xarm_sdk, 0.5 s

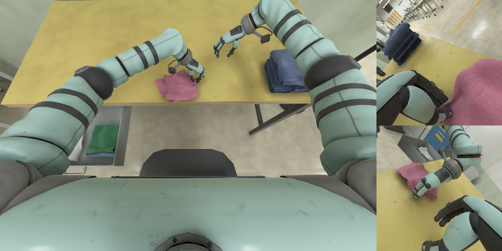R 602 -157 893, 0 7 -100, -3 100 7, 36, tips 12 15 104, 17 64 105, 3 64 105. L 530 -36 814, 0 3 -100, 6 100 3, 8, tips 13 -27 105, 18 -48 106, 4 -48 106. Base. Head 0 63. Camera 128 -1 1322, 32 0 -95, 0 -100 0
right.set_servo_cartesian([602.5, -157.4, 892.6, 175.9, -0.1, -178.3])
right.set_gripper_position(385)
right.move_thumb(12.3, 14.9, 104.2)
right.move_index(17.4, 63.9, 105.5)
right.move_middle(3.4, 64.1, 105.1)
left.set_servo_cartesian([530.0, -36.3, 813.7, 178.5, -0.1, 176.8])
left.set_gripper_position(88)
left.move_thumb(12.7, -27.1, 104.6)
left.move_index(17.8, -48.2, 105.9)
left.move_middle(3.7, -47.9, 105.6)
base.move(0.0, 0.0, 0.0)
head.move(-0.1, 63.0)

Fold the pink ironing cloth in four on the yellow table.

right.set_servo_cartesian([602.8, -157.5, 892.4, 175.9, -0.1, -178.3])
right.move_thumb(12.2, 15.0, 104.2)
right.move_index(17.4, 63.8, 105.5)
right.move_middle(3.3, 64.3, 105.2)
left.set_servo_cartesian([530.2, -33.7, 812.1, 178.6, -0.1, 176.8])
left.set_gripper_position(0)
left.move_thumb(12.9, -37.1, 103.3)
left.move_index(17.9, -39.1, 104.4)
left.move_middle(3.6, -39.1, 105.0)
base.move(0.2, -0.1, 0.0)
head.move(-0.1, 62.9)
